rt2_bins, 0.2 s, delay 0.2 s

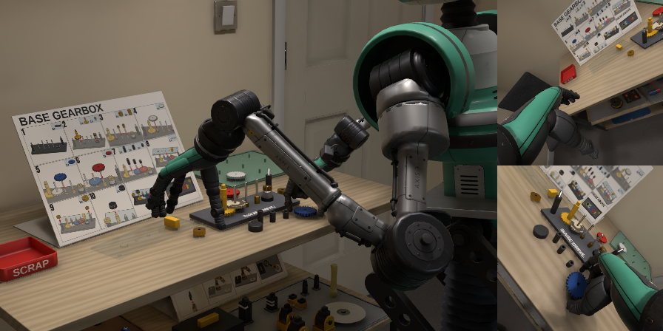R 408 -53 17, -1 0 -100, 99 15 0, 42, tips 15 7 124, 15 86 126, 7 43 72, -10 41 63, -21 39 57. L 315 456 174, 0 0 -100, -100 0 0, 96, tips 15 12 123, 21 -106 124, 4 -106 125, -13 -107 122, -28 -104 102. Base. Camera -413 1284 580, 57 -77 -28, -80 -59 0

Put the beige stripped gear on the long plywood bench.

0 131 129 161 128 128 128 141 128 128 128 128 128 128 128 128 128 128 128 128 128 128 128 128 128 128 128 128 128 0 128 128 128 128 128 128 128 128 128 128 128 128 128 128 128 128 128 128
